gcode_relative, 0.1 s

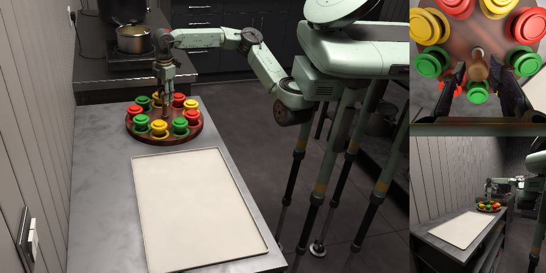R 710 -207 937, 1 0 -100, -67 74 0, 44. Base. Camera 626 1120 1657, -6 -82 -57, -100 4 5

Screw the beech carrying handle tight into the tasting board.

G91 G1 X0.1 Y0.0 Z1.0 A0.0 B0.0 C0.0 S84.1
